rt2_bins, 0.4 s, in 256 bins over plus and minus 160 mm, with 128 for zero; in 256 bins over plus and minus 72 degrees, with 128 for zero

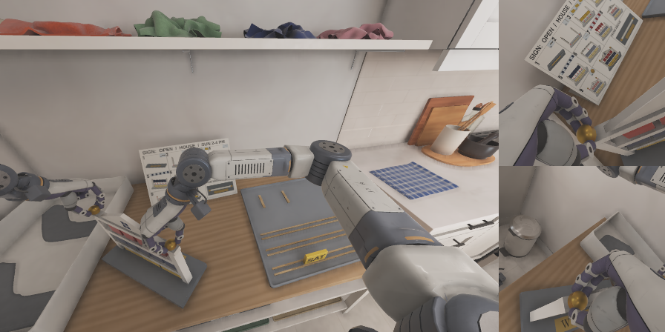R 423 70 240, 1 -1 -100, -13 99 -1, 18, tips 14 29 124, 24 61 125, 6 63 125, -9 41 57, -22 41 52. L 631 290 241, 0 0 -100, -80 59 0, 18, tips 16 -30 124, 24 -62 125, 5 -63 124, -10 -41 57, -22 -41 52. Base. Head -22 35. Camera 131 -33 645, 76 -30 -57, -37 -93 0

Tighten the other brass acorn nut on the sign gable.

0 128 128 128 128 128 60 247 129 125 129 128 130 129 128 129 128 127 129 127 128 128 128 128 128 128 128 128 58 247 128 127 128 128 128 128 129 129 128 128 127 127 128 128 128 128 128 128 128 128
